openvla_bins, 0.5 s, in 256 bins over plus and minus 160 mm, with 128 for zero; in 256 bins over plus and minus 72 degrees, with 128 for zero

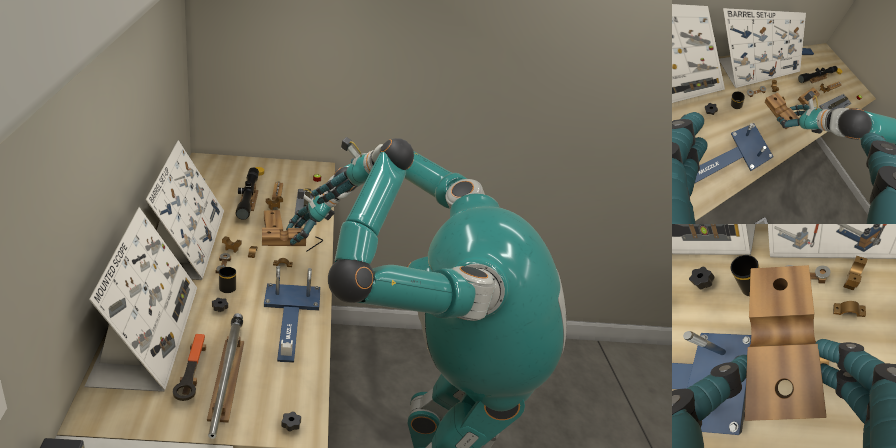R -126 31 1997, -66 68 32, -9 -50 86, 50, tips 0 -34 145, 12 33 146, -12 33 146. L 5 -111 1638, -54 16 82, 60 -61 51, 126, tips 0 75 145, 12 -74 147, -12 -74 147. Base. Camera 1186, 7 -86 -50

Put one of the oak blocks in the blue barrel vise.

128 128 128 128 128 128 71 128 128 128 128 128 128 128 128 128 128 128 128 128 128 128 255 128 128 128 128 128 128 128 128 128 106 185 122
